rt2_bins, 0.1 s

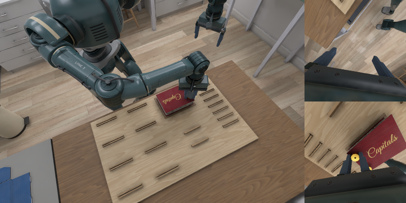R 531 -8 65, 0 -2 -100, -87 -49 1, 23. L 461 300 120, 1 0 -100, -100 4 -1, 110. Base. Camera 648 -397 700, -33 37 -86, 83 56 -8

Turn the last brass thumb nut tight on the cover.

0 128 128 128 129 128 128 116 128 128 128 128 128 128 0 128 128 128
